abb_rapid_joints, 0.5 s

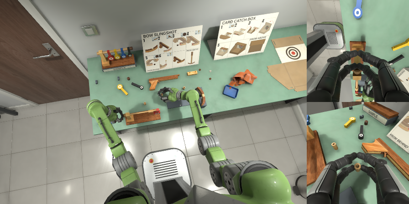R joints 1 1 34 49 70 -74 32, 611 -34 914, 40 67 -62, 87 -49 3, 0, tips 18 -8 146, 18 5 146, -18 13 146, -18 -15 146. L joints 19 -9 59 59 77 -149 -132, 483 267 1001, 0 -27 -96, 100 -1 0, 0, tips 19 6 146, 18 -7 146, -18 -8 146, -18 4 146. Torso joints 842. Base. Camera 233 96 2052, 28 -6 -96, -18 -98 0
T_ROB_R: MoveAbsJ [0.8,1.1,33.6,48.8,70.5,-73.5,32.4], vmax, fine, tool0;
T_ROB_R: g_MoveTo 0.0;
T_ROB_R: Set_thumb [18.3,-8.0,146.2];
T_ROB_R: Set_index [18.4,4.7,146.2];
T_ROB_R: Set_middle [-18.4,13.2,146.2];
T_ROB_R: Set_ring [-18.4,-14.8,146.4];
T_ROB_L: MoveAbsJ [18.8,-9.5,58.9,59.3,77.2,-149.2,-132.3], vmax, fine, tool0;
T_ROB_L: g_MoveTo 0.0;
T_ROB_L: Set_thumb [18.9,5.7,145.9];
T_ROB_L: Set_index [18.4,-7.3,146.2];
T_ROB_L: Set_middle [-18.4,-8.5,145.6];
T_ROB_L: Set_ring [-18.4,4.4,146.0];
Set_torso [841.6];
Set_base [0.0,0.0,0.0];

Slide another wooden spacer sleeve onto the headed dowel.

T_ROB_R: MoveAbsJ [2.7,0.7,35.8,54.6,78.5,-95.2,5.6], vmax, fine, tool0;
T_ROB_R: Set_thumb [18.3,-5.5,145.0];
T_ROB_R: Set_index [18.4,0.0,144.3];
T_ROB_R: Set_middle [-18.4,7.5,144.2];
T_ROB_R: Set_ring [-18.4,-9.2,144.6];
T_ROB_L: Set_thumb [18.9,3.4,144.9];
T_ROB_L: Set_index [18.4,-4.2,144.4];
T_ROB_L: Set_middle [-18.4,-5.1,144.2];
T_ROB_L: Set_ring [-18.4,0.8,144.8];
Set_base [-0.2,0.0,0.0];
